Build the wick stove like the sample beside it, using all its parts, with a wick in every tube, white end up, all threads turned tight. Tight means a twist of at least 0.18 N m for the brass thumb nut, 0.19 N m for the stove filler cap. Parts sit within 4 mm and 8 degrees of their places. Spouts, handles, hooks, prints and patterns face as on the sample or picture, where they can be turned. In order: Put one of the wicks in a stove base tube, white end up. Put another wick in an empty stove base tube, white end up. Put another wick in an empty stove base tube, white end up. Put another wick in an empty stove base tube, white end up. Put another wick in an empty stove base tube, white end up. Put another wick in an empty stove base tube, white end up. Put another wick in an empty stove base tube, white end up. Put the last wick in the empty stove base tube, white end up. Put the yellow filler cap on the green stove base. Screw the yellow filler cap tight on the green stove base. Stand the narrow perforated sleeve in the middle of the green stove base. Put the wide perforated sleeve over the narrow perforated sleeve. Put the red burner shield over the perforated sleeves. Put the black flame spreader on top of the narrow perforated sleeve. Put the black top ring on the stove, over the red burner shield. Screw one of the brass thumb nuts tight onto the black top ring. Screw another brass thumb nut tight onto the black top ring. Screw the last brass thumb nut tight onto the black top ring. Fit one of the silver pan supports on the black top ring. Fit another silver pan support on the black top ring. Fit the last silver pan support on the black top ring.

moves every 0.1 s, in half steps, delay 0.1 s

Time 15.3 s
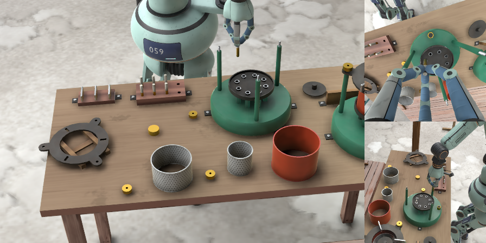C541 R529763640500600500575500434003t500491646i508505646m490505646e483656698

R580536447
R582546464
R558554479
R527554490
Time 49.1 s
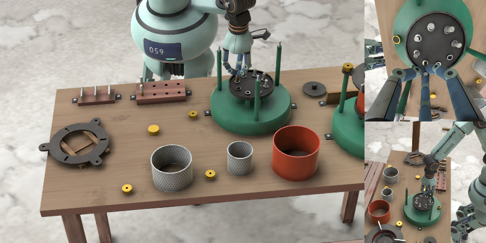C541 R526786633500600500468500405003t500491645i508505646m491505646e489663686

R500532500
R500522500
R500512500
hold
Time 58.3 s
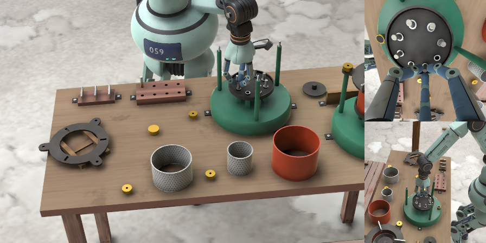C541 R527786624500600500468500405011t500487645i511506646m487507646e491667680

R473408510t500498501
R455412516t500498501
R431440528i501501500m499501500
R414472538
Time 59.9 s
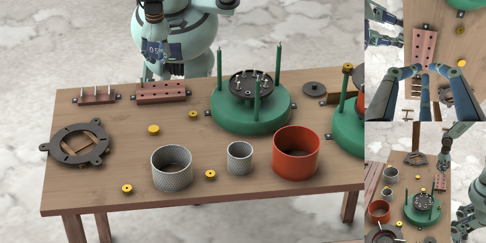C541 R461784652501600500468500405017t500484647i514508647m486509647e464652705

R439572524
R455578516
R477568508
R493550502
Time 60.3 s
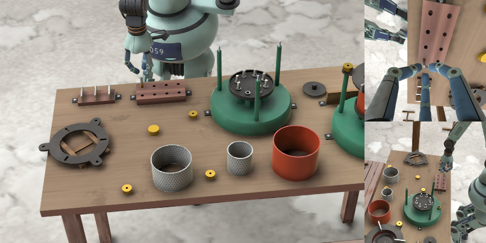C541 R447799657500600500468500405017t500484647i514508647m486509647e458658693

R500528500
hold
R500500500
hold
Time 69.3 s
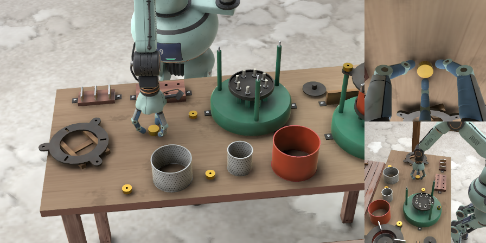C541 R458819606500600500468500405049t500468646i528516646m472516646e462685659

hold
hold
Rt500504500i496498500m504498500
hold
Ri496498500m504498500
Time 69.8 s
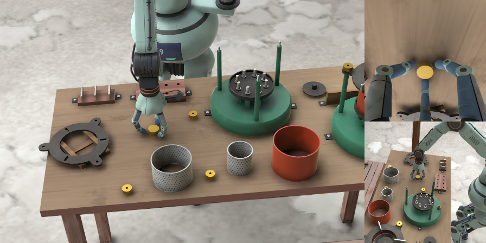C541 R458819606500600500468500405045t500470646i527515646m473515647e462686659

Rt500504500i496498500m504498500
Ri496498500m504498500
Rt500504500i496498500m504498500
Rt500504500i496498500m504498500
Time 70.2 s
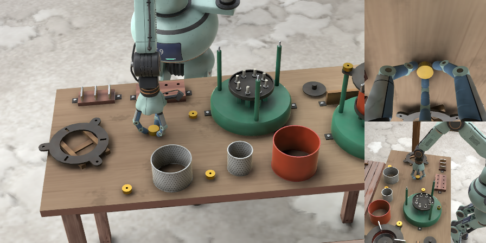C541 R458819606500600500468500405035t500474646i522513646m478513647e462686659

Ri496497500m504498500
Rt500502499i496497498m504498498
Rt500508496i489493494m512493494
Rt500514494i482490490m518489490
Rt500515494i481489490m519489490
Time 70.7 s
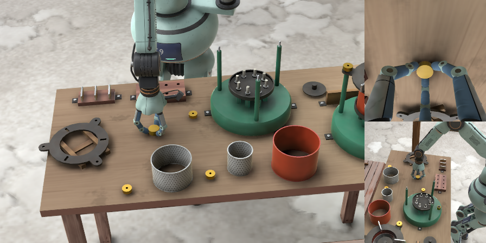C541 R458819606500600500468500405030t500476646i520511646m480511646e462686659

R500488500500498500500t500515494
R502462501500496500500
R513436500500492500500
R531420496500488500500
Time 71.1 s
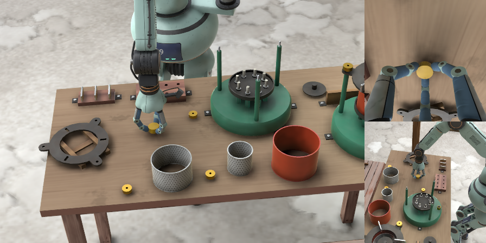C541 R458815606500600500469499405029t500477646i519511646m481511646e462683660

R552420494502486501500
R570432493503486500500
R586446489501486498500
R596458489500486500500
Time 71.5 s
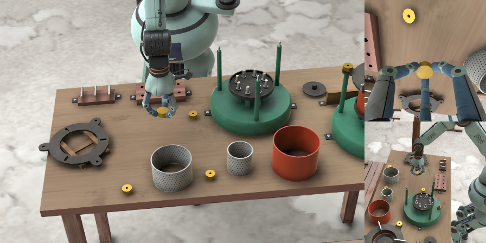C541 R469799605500600500479500402029t500477646i519511646m481511646e467675668

R598470489500486500500
R600478490500486500500
R602480494501484498500
R600480503501484498500
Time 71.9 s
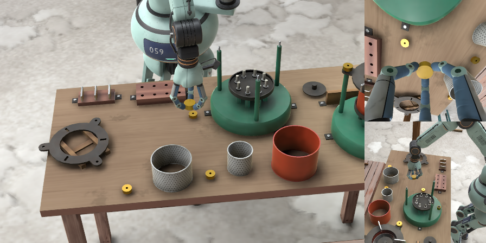C541 R491791603499600500489500401029t500477646i519511646m481511646e477674669

R597478518500486500500
R592476534498486499500
R579476555500486497500
R569474572501486498500
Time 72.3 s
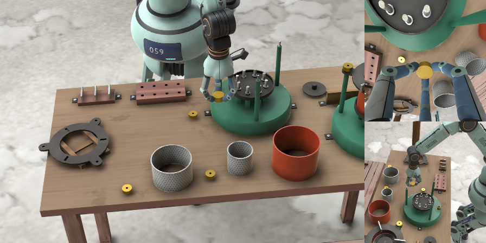C541 R512786606499600500501500400029t500477646i519511646m481511646e486673672

R555476584500486500500
R541478591500484500500i483489491m518488490
R533480595501484498500
R532484597503486500500
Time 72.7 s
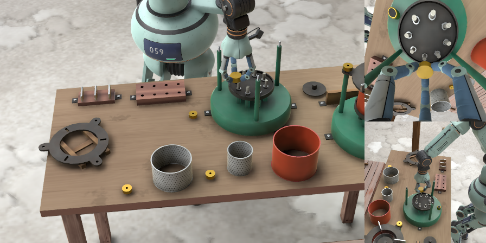C541 R525781624499600499513499401029t500477646i519511646m481511646e489665683

R532490597503486500500
R531498598501486498500
R528518586501486498500
R521546568502486501500
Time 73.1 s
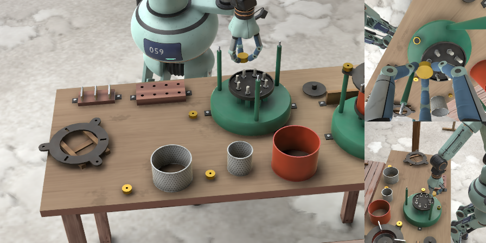C541 R532779646500600499523499403029t500477646i519511646m481511646e488658695

R514560541502490501500
R507560518
R502556504501498498500
R500552500
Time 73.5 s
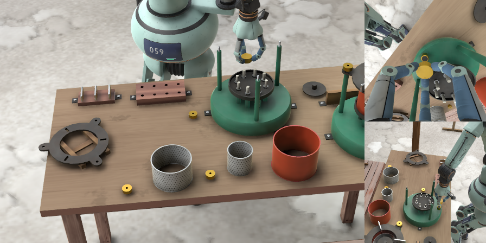C541 R536790656499600500530500405029t500477646i519511646m481511646e494660693

R498540499
R498518499
R500502500
hold
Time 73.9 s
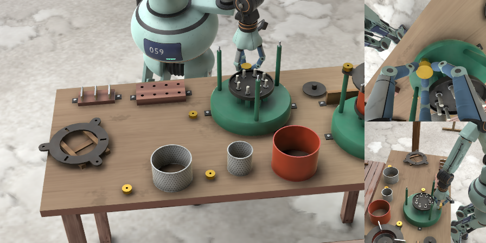C541 R536798656500600500531500405029t500477646i519511646m481511646e497664689

R500500500
R500506500
R500514500500500503500
R498520499
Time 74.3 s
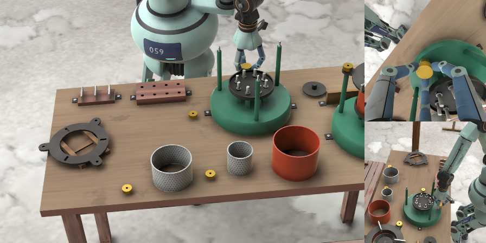C541 R536798656500600500531500405029t500477646i519511646m481511646e498664689

R501518498500500503500
R500514500
R500512500
R500508500
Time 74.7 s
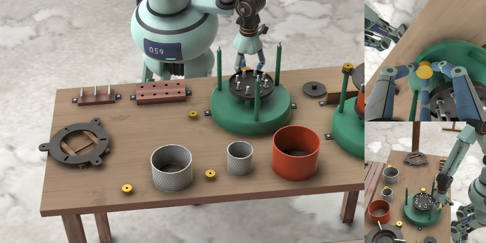C541 R536802656498600500531501405029t500477646i519511646m481511646e500667686

R500506500
R500504500t500516493i484489492m518489491
R500504500
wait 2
R500504500500514500500t500523488i475483484m527483483
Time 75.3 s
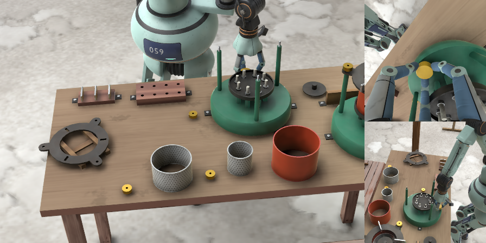C541 R535803656498600500531501405029t500477646i519511645m481510646e501667686

R500504500500528500500t500529483i468480476m533480475
R500504500500532500500t500530482i468480475m533479474
R500504500500532500500m533479474
R500502500500532500500t500529483i468479476
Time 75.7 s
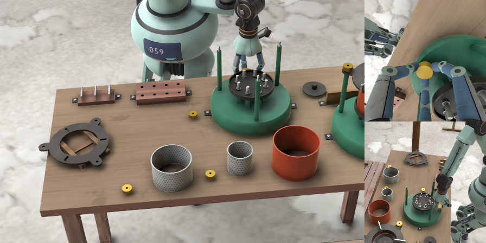C541 R535804656498600501512501401027t500477645i518511645m481511645e500667686

R500502500500532500500
R500502500499534502500
R500502500499532502500
R500502500500518500500
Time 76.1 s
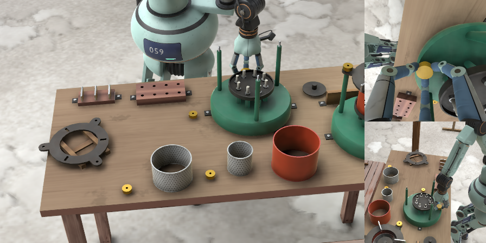C541 R535804656498600501488501401027t500477645i518511645m481511646e501667686

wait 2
Rt500516493i483488491m519488490
R500500500t500499500i499500500m501500500
Rt500498500i501501500m498501500
R500496500t500496500i503502500m497502500
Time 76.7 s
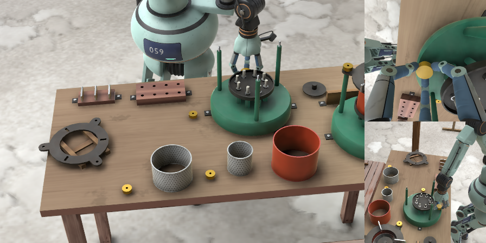C541 R535803656498600501483501402031t500475646i519512646m480511646e500667686

R499482502498500499500
R496466505m498501500
R488464513500500497500i502501500m497502500
R484472518t500499500i503501500
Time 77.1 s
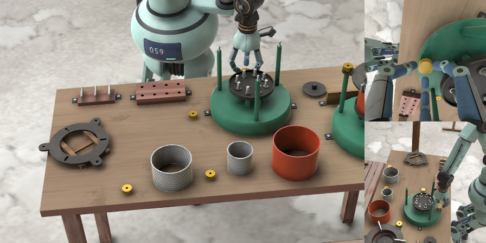C541 R535798657499600500483500401037t500472646i522513646m477513646e498665688

R488486513t500498501i503502501
Ri503501501m498501500
hold
R501500498
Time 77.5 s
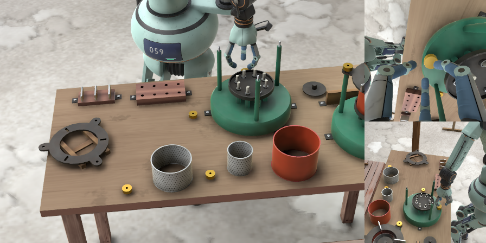C541 R533796659500600500483500402042t500470646i525515647m475515646e495662691

hold
hold
R481500506t500488500i511506500m490506500
R462500511t500476500i521512500m479512500
R452498514t500467500i529517500m471517500
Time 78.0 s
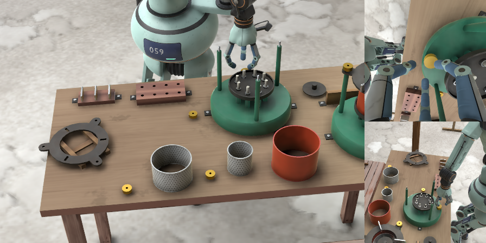C541 R531796659499600500483500401049t500467647i528516647m472516646e494661692

R451500515t500464500i532519500m468519500
R451504515t500471499i527516499m474515499
R454510515t500483499m484509499
R460516513500500500500
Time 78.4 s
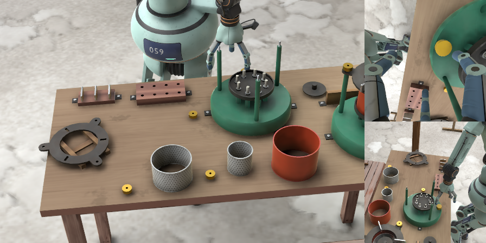C541 R521796663500600500483500402134t500424647i565537648m436537647e488659694

R467524510
R481534506
R492538501
R500526500
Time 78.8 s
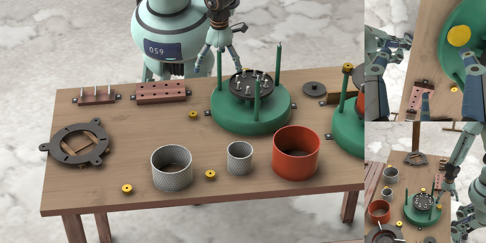C541 R514801665500600500483500402142t500418647i571541646m429541646e487660691

hold
hold
hold
R504500515
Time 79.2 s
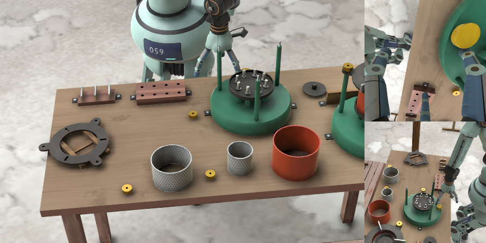C541 R513804665500600500483500402142t500418647i571541646m429541647e489661689

R509500532
R512498534
R516500529
R521500526i505494500
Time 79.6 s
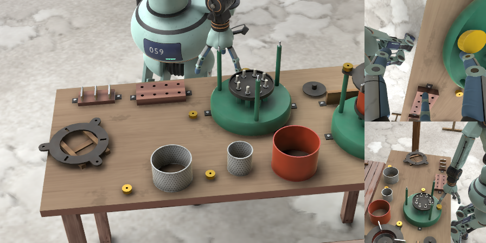C541 R515804670500600500482500402142t500418647i566547647m429541647e490661691

R527500518i509494498
R531500506i510498497
R532500497i513500496
R531502486i515504495
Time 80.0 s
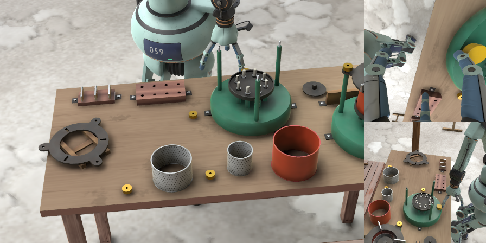C541 R519804674499600500482500402142t500418647i562536650m429541647e493661692

R524502475i513507494
R510500470i510506495
R497498468i506505496
R486500472i501504498
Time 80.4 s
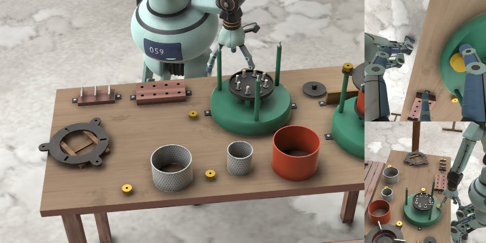C541 R524804670500600500483500401142t500418647i578538645m429541647e495662691

R478500479i497503500
R471500488i495502502
R466500495i492501504
R463500499i489499505
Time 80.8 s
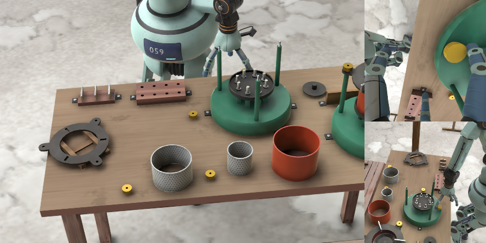C541 R520804665500600500483500401142t500418647i582543641m429541647e492662689

R463500499i486498506
R476500499i489497505
Ri497498502
Ri501498500
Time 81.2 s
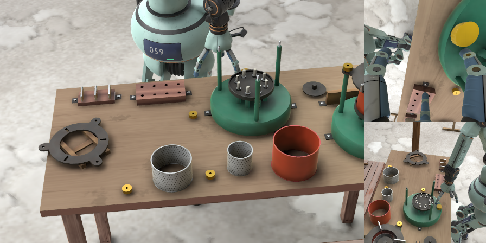C541 R513804665500600500483500402142t500418647i570543647m429541647e488661689

hold
R502500504
R507500518i501500500
R512500531
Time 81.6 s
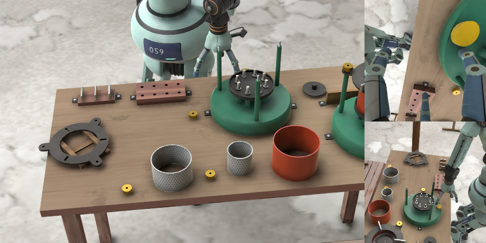C541 R513804665500600500483500402142t500418647i570541647m429541647e489661689

R515500534
R516500529
R521500526i505495499
R527502518i509494498
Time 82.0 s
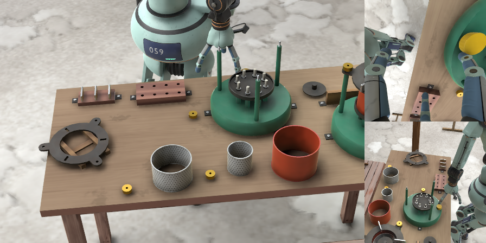C541 R515804671500600500481500402142t500418647i564546648m429541647e490660691

R532504507i511496497
R532502497i513500496
R531500486i514504495
R524500475i512507495
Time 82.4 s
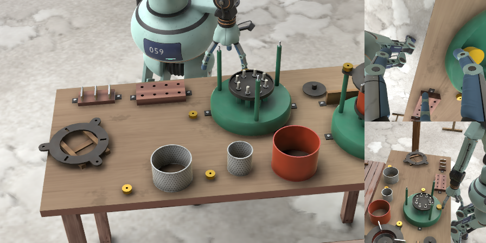C541 R521804674500600500482500402142t500418647i567534649m429541647e494661692

R510500470i509506496
R497500468i503507497
R486500472i500503499
R478500479i497501500
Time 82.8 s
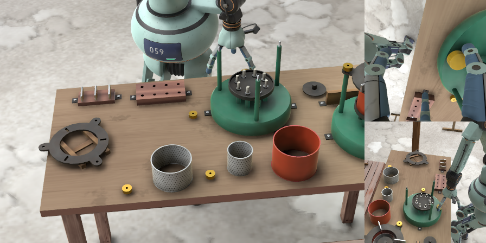C541 R524804668500600500483500401142t500418647i580540644m429541647e494662690

R471500488i495501502
R465500496i492500503
R463500499i489499505
R463500499i487497506
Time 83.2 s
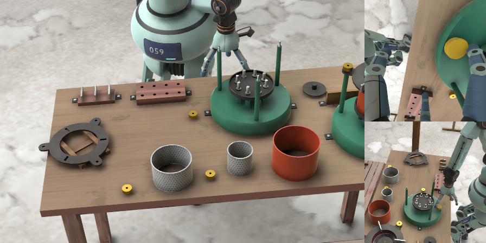C541 R518804665500600500483500402142t500418647i581545641m429541647e491662689

R477500500i491497504
Ri498498501
hold
hold
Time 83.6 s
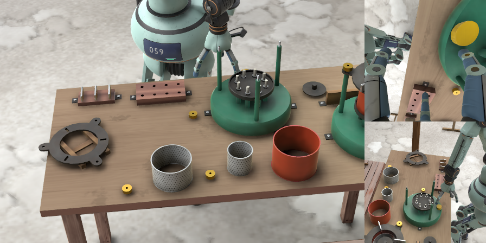C541 R513804665500600500483500402142t500418647i569542647m429541647e488661689

R493500522i501500500
R491500548
R508500556
R528500549
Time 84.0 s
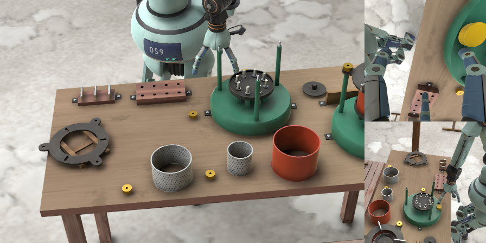C541 R512804670500600500483500402142t500418647i571541647m429541647e488660691

R547500531
R557502511
R554502485
R542500467
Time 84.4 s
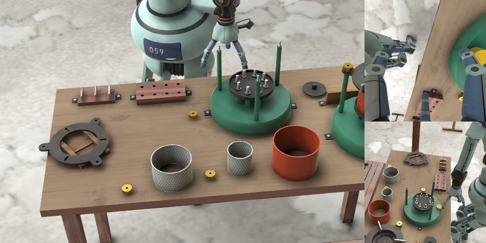C541 R521804677500600500483500402142t500418647i571541647m429541647e494660693

R515500464
R488500469
R480500473
R481500476
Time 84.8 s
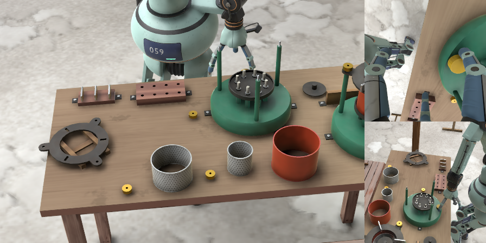C541 R525804670500600501483500402142t500418647i573539646m429541647e495662691

R478500479i495502501
R474500485
R469500494i490500504
R467500500i488499505
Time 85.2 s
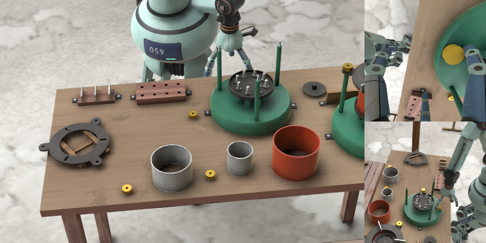C541 R521804665500600500483500401142t500418647i578542643m429541647e493663689

R463498502i487497505
R463500499i488495505
R476500499i497497502
Ri503499499
